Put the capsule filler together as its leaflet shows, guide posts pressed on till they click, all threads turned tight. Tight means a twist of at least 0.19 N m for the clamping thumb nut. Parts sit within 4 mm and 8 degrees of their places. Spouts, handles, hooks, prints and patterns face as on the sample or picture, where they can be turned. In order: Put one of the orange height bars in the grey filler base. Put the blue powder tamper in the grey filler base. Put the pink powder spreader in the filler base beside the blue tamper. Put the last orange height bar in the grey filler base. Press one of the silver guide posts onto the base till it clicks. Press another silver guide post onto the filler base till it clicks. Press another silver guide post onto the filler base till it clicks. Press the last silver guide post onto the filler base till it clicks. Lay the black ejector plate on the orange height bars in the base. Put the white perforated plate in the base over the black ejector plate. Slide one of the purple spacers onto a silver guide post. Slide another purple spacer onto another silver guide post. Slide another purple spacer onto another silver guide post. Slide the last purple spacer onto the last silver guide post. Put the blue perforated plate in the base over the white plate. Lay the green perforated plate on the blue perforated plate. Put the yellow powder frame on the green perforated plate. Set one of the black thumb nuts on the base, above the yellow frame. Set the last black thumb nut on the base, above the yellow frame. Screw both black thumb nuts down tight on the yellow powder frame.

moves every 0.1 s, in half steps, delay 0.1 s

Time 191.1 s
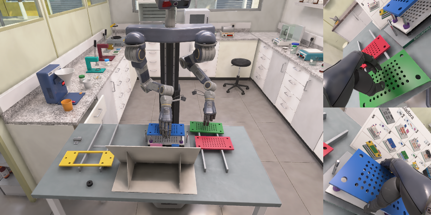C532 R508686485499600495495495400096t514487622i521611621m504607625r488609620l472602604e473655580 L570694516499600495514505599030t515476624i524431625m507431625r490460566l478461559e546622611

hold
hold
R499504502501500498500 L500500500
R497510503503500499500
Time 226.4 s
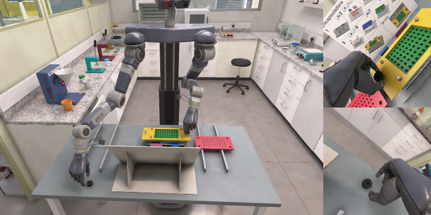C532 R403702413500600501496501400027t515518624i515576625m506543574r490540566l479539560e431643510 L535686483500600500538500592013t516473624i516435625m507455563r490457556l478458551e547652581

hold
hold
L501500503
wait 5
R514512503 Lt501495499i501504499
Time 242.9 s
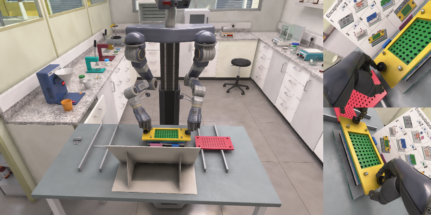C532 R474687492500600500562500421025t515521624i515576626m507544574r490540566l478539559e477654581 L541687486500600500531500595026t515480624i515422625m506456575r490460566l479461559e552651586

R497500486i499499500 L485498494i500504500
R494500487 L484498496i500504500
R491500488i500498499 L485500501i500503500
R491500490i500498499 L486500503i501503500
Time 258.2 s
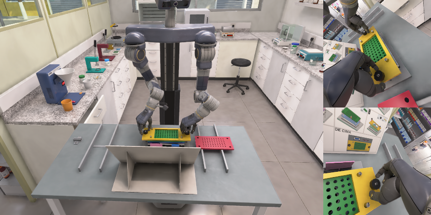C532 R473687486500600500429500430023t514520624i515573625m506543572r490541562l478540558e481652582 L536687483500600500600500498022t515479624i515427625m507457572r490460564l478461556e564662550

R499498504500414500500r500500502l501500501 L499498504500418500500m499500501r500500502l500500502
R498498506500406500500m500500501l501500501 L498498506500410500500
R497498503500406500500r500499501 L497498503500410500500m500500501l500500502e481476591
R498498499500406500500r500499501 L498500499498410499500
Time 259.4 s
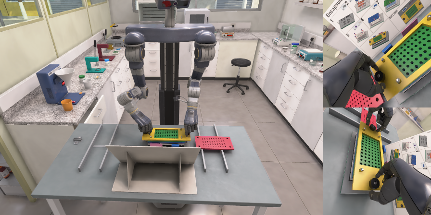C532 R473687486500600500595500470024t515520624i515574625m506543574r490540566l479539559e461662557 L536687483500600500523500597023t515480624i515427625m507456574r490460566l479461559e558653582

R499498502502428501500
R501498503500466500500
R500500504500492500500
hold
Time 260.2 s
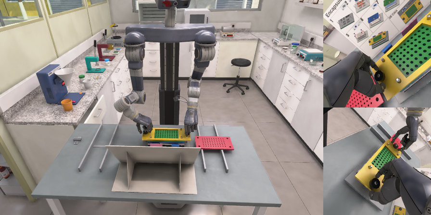C532 R473687486500600500599500513024t515520624i515574625m506543574r490540566l479539559e458662547 L536687483500600500522500597023t515480624i515427625m507456574r490460566l479461559e558653582

R499498502500480500500e462498488 L499500502500494500500
R499500504500484500500e466498494
R499502504
hold
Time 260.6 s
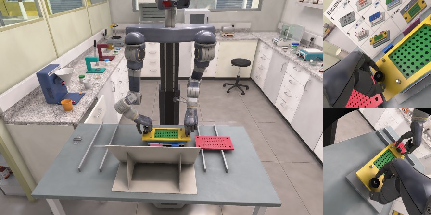C532 R473687486500600500597500525024t515520624i515574625m506543574r490540566l479539559e451662546 L536687483500600501519499598023t515480624i515427625m507456574r490460566l479461559e558653582

hold
Li500501500
Rt501505500i500496500 Lt500496500i500505500
hold
Rt500505500 Lt500496500i500505500
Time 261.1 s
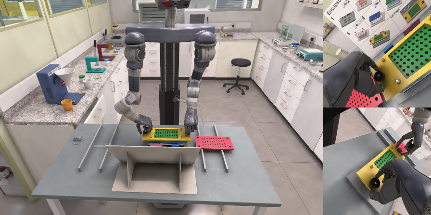C532 R473687486500600500597500525019t515524624i515571625m506543574r490540566l479539559e452662546 L536687483500600501519499598019t515477624i515430626m507456574r490460566l479461559e558653582

Rt500504500i500496500 Lt500496500i500506500
Rt500504500i500496500 Li500506500
Rt500504500i500496500 Lt500496500i501506500
Rt500501500i500499500 Lt499501500i500503499
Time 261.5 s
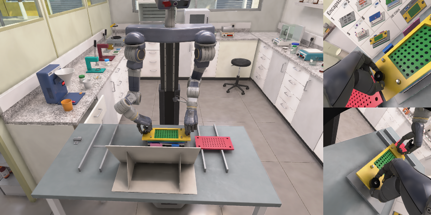C532 R473687486500600500597500525014t515527624i515568625m506543574r490540566l479539559e452662546 L536687483500600500519500598014t515474624i515434626m507456574r490460566l479461559e558653582

Rt500507498i500492498m500500499r500500499l500500499 Lt500493498i501509497m500500499r500500499
Rt501514496i502485496m500500497r500500497l500500497 Lt501486496i502516495m500500497r500500497l500500497
Rt501518494i502481494 Lt502481494i504520493l501500497
R501498503500528500500m500500497r500500497l501500497 L501500503500518500500t502482495m500500497r500500497
R501498503500574500500t501518494i503481494m500500497r500500497l501501498 L501500503500546500500m500500497r500500497l501499498
R501498503497602501500m500500497l501501498 L500500504500564500500m500500497l500500498
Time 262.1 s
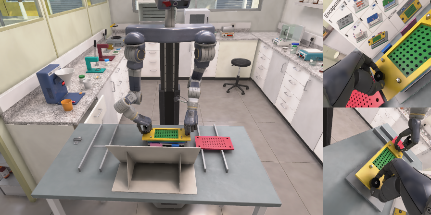C532 R473688486500600501600500500011t513529624i515566625m506543570r490540562l479539556e457662552 L536687483500600501535499594012t517473624i516436625m507456570r490460562l479460556e559654580

R502498501497608501500t504519495i503483495m500500497r500500497l500500498 L499498504500568500500m500500497r500500497l500500498
R500498500500580500500m500500497r500500497l500500498e572484565 L499498504499552502500t499483495i502520493m500500497r500500497l500500498
R498498499500536500500 L499498504499524502500
Rt508520494i500484495m500500497r500501498l500501498 L499498504500506500500m500500497r500499497l500499498
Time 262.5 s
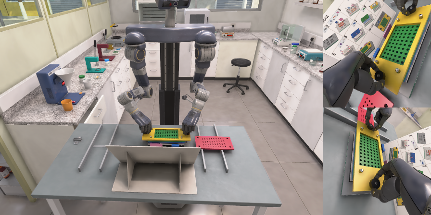C532 R473687486500600501584500446011t511528624i518565625m506544566r490540559l479540553e471660565 L536687483500600500565500576011t518472624i515435625m507456567r490460559l479460553e561657574

R499498502
Lm500500497l500499498
R500498500497516501500t508520494i502484495m500501498r499501499l500501499 L499500504500518500500
R500498500498542499500 L499500504500546500500t497483495m500499498r499499499l500499499
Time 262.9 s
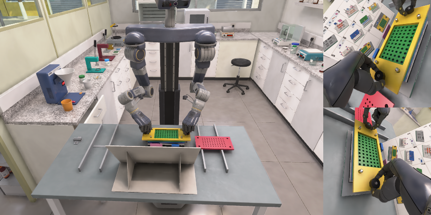C532 R473687486500600500581500441012t513528624i516565625m506544564r490541558l479541552e472659567 L536687483500600500569500572011t518472624i515435625m507456564r490459557l478459551e561658573

R500498500500558500500 L500500504500564500500
R500498500500562500500r500501499 L501500503500570500500
R500498500497546501500 L501498503500552500500t497484495r500498499
R500498500497522501500 L500498504501524498500
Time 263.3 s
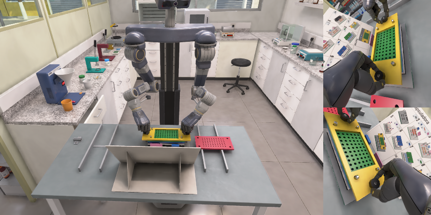C532 R473687486500600500551500414012t513528624i517565625m506545563r490542556l478542551e483654576 L536687483500600499594501535012t519472624i515435625m507455563r490458556l478458551e563661560

Rt509520494i501485495r500502499
hold
Lt495484495
hold
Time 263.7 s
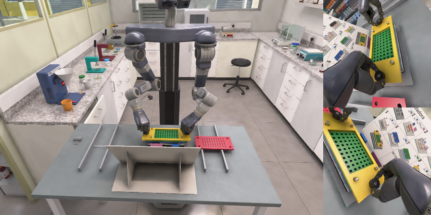C532 R473687486500600500549500413012t513528624i517565625m506545563r490543556l478542551e483653577 L536687483500600500595500532012t519472624i515435625m507455563r490457556l478458551e563661559

Re489504500
Re480506503
R502498501500502500500t510520494e478504507 L500500504500502500500t494484495i504521493
R502498501500526500500e494492523 L500500504500526500500
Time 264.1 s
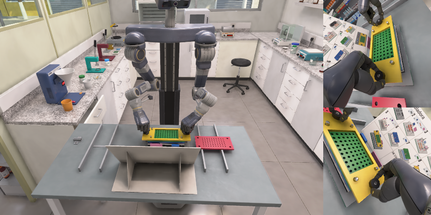C532 R473687486500600500548500412012t513528624i517565625m506545563r490543556l478542551e481654578 L536687483500600499595500532012t518472624i515435625m507455563r490457556l478458551e563661559

R502498501500552500500e508480541 L501500503502554501500
R502500501500564500500e507476545 L501500503503566499500
R502500501500564500500e499480538 L501500503501566498500
R502498501497542501500e496490522 L500500504500544500500
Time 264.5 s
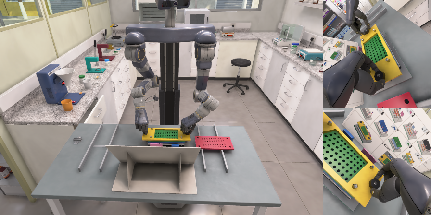C532 R473688486500600501507501400012t513528624i517564625m506545563r490543556l478542551e481649587 L536687483500600500599500489012t519472624i515435625m507455563r490457556l478458551e565662546

R502498501497516501500t512521494i501486496 L500500504500518500500t492484495
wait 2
Lt495491498i502512497
Lt499499500i500501500
Lt500501500i500499500
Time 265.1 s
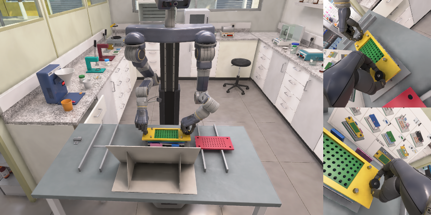C532 R473687486499600500500500400012t512528624i517564625m506545563r490543556l478542551e481649588 L536687483500600500598500481012t519472624i515434626m507455563r490457556l478458551e565662544

Lt500503500i500498500
L501500503t499504500i500497500
Lt498506500i500494500m500501502r500501502l500501501
Lt497504500i500494499m500501506r500502504l500502504
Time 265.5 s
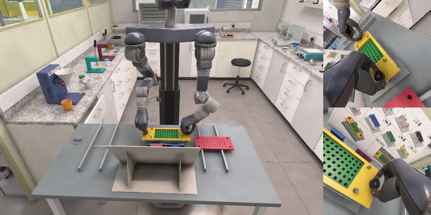C532 R473687486499600500500500400012t512528624i517565625m506545563r490543556l478542551e481649588 L536687483500600500598500481017t519475624i515431626m507455563r490457556l478458551e565662544

Lt497503500i500496499r500504505l501503504
Lm499500506r500502506l501501505
Lt498501500m499500506r500500504
L500498500500484500500r500499503l500500503
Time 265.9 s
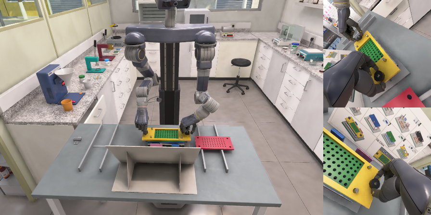C532 R473687486499600500500500400012t512528624i517564625m506545563r490543556l478542551e481649588 L536687483500600500598500481023t516479624i515426625m506456570r490460562l479461556e565662544

L500500500500452500500r500500502l500501502
L501500503500428500500m500500502r500500502l500500502
L500498504500420500500r500500502
L499498502498420499500
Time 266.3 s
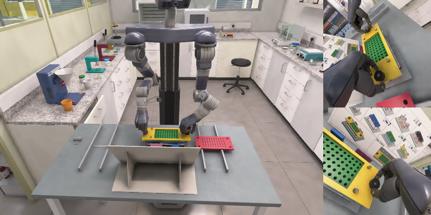C532 R473687486499600500500500400012t512528624i517564625m506545563r490543556l478542551e481649588 L536687483500600501598500520023t515479624i515426625m506457574r490460565l478461559e563662557

L499500502498420499500l501500501e484480584
L499500502500420500500
L500498500500418500500
L500500500498420499500
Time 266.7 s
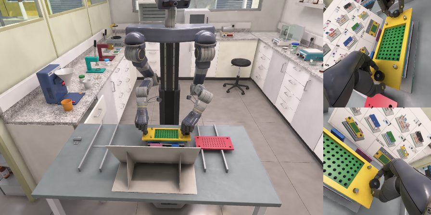C532 R473687486499600500501500400012t512528624i517564625m506545563r490543556l478542551e481649588 L536687483500600501569499573023t515479624i515426625m506457574r490459566l479461560e561657574

L499500502498420499500
L500498500497434501500
L500498500497466501500
hold
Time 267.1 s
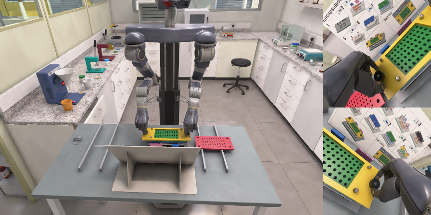C532 R473687486500600500501500400012t512528624i517565625m506545563r490543556l478542551e481649588 L535687483500600499524500597023t515479624i515426625m506457574r490459566l479461560e559654582

hold
hold
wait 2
L502502501502500501500
hold
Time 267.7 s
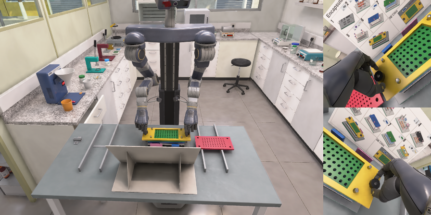C532 R473687486499600500501500400012t512528624i517565625m506545563r490543556l478542551e481649588 L536687483500600500522500597023t515479624i515426625m506457574r490459566l479461560e559654582

hold
hold
L500500500500494500500
L500498500498488499500
hold
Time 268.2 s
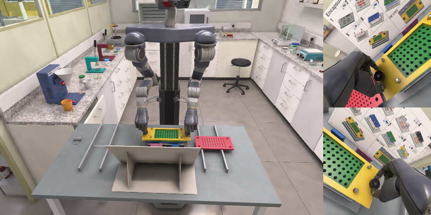C532 R473687486499600500501500400012t512528624i517564625m506545563r490543556l478542551e481649588 L536687483500600500519500598023t515479624i515426625m506457574r490459566l479461560e559653582

hold
hold
Lt500496500i500504500
hold
Lt500496500
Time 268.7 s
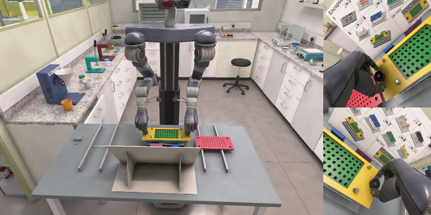C532 R473687486499600500501500400012t512528624i517565625m506545563r490543556l478542551e481649588 L536687483500600499517501599019t515477624i515428625m506457574r490459566l479461560e558653582

Lt500497500i500504500
Lt500497500
L500500500500498500500t500497500i500504500
Lt499500500i500504500
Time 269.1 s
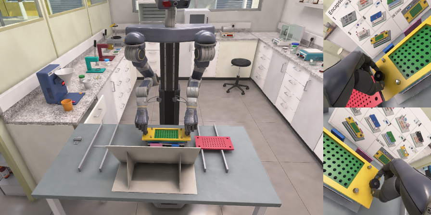C532 R473687486499600500501500400012t512528624i517565625m506545563r490543556l478542551e481649588 L536687483500600499517501599015t515474624i515431625m506457574r490459566l479461560e558653582

Lt500502500
Lt499500500i500499500
Lt501492499i501506499m500500499r500500499l500500499
Lt501485496i502513496m500500497r500500497l500500497
Lt502480494i503518494
R500498500500514500500e495500502 L502500501502516501500m500500497r500500497
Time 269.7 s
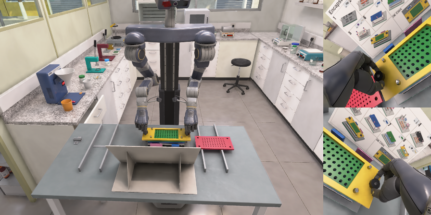C532 R473687486499600500501500400012t512528624i517565625m506545563r490543556l478542551e481649588 L536687483500600499516500599012t515473624i516434625m506457572r490459564l479461558e558653582

R500498500500538500500e495498507 L502502501503544499500i502517495m500500497r500500497l501499498
R500500500500552500500e497498503 L500500500500564500500t500482495m500500497l501499498
R500498500500558500500e504500495 L499500502500570500500t497482495m500500497r500500497l501499498
R500498500500546500500e503504492 L499500502500554500500t495483495i503519494m500500497r500500497l500500498
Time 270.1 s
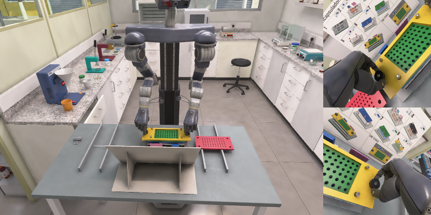C532 R473687486500600500474500404012t512528624i517565625m506545563r490543556l478542551e480649588 L536687483500600500549500587012t520472624i515433625m506457569r490460561l479460555e561656577

R501498498498524499500 L500498500499526502500
Lt492484495m500500497r500499497l500500498
R500498500 L498500499500502500500
hold
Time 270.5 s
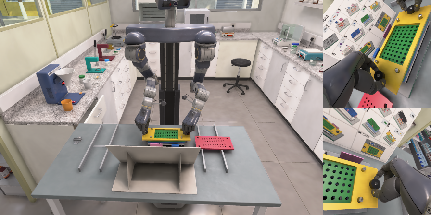C532 R473687486500600500459500409012t510528624i517564625m506545563r490543556l478542551e481649588 L536687483500600500563500577011t521471624i515434625m506457565r490459558l479460553e561657575

Lm500499498r499499499l500499499
R500500500502522501500e490512488 L500500500500518500500
R500500500502558501500e492522465 L500500500500548500500t491483494r499499499l500499499
R500500500500562500500 L500500500500554500500
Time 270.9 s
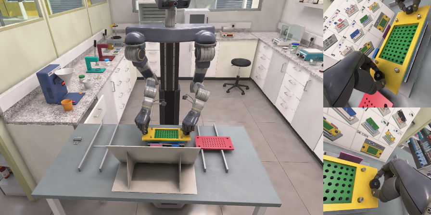C532 R473687486500600500449500414012t510528624i517564625m506545563r490543556l478542551e479651585 L536687483500600500571500571011t520471624i515434625m506456563r490458557l478459552e562659570

R500498500499536502500 L501500498500530500500
Lt489484495i504519494m500499500r500499499
Lt487484495
hold
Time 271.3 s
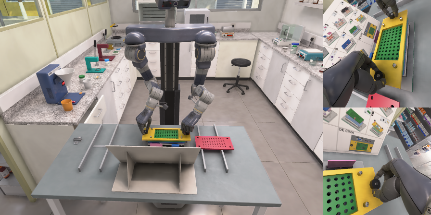C532 R473687486500600500431500427011t508529624i517564625m506545563r490543556l478542551e480652582 L536687483500600500583500556011t522470624i515434625m506455563r490457556l478458551e562660567

R497498501500516500500
R498498499500540500500
R498498499500542500500
R499498502500524500500
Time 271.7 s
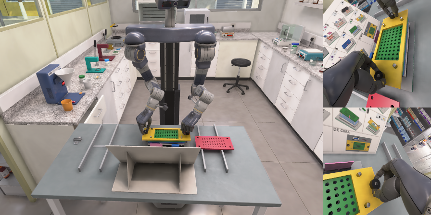C532 R473687486500600500420500440011t508529624i517564625m506545563r490543556l478542551e482654578 L536687483500600500583500556011t522471624i515434625m506455563r490457556l478458551e562660567

hold
hold
Rt513515496i500489496
Rt505505499i500496499
Rt500499500i500501500
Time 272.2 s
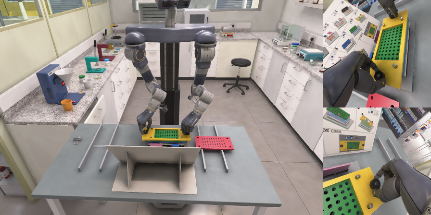C532 R473687486500600500417500444011t507528624i518564625m506545563r490543556l478542551e482654577 L536687483500600500583500556011t522471624i515434625m506455563r490457556l478458551e562660567

Rt501498500i500502500
Rt501497500i500504500
R499500502t501496500i500504500
Rt505492500i499508500m500499505r500498504l500499501
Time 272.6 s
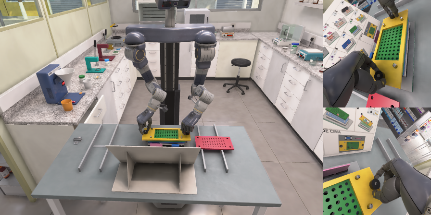C532 R473687486500600500416500445017t507525624i518568625m506545563r490543556l478542551e482654577 L536687483500600500583500556011t522471624i515434625m506455563r490457556l478458551e562660567

Rt506494500i498505500m500498507r500499503l500498505
Rt506497501m500498508r500498507l500499504
Rm500500506r500499504l500499503
R500500500500494500500t502501500i499500500m500501504r500500504l501498503 L499500502500498500500
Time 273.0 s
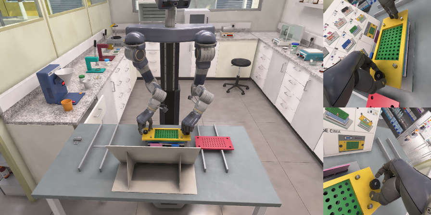C532 R473687486500600500416500445024t513519624i516573625m506542571r490541562l478540555e482654577 L536687483500600500583500556011t522471624i515434625m506455563r490457556l478458551e562660567

R500500500500466500500m500501503r500500502l501499503 L499500502500478500500
R499500502500434500500r500500502l501500503 L499500502500458500500
R499498504500420500500t501500500r500500502 L499500502498448499500
R499498504500420500500r500500502 L500500500498450499500
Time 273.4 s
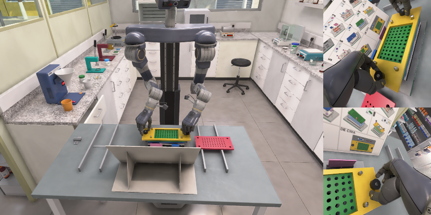C532 R473688486500600500445500416023t514520624i515573625m506543574r490541564l479539559e477652585 L536687483500600500564500577012t517471624i516434625m506455563r490457556l478458551e562657574

R500500500500420500500r500499501l500500501 L501500498500470500500
R501500498500420500500r500499501 L503500497500490500500
R501500498500418500500
R500500500500418500500
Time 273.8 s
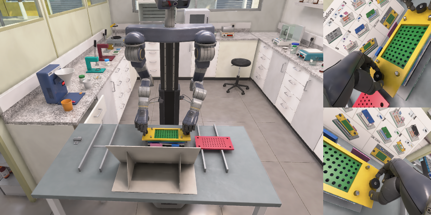C532 R473688486500600501504501400024t515520624i515573625m506543574r490540566l479539560e470652588 L535687483500600500552500585012t514472624i517435625m506455563r490457556l478458551e561656577

R502498501500418500500
R503498499500424500500
R503498499498452499500
hold
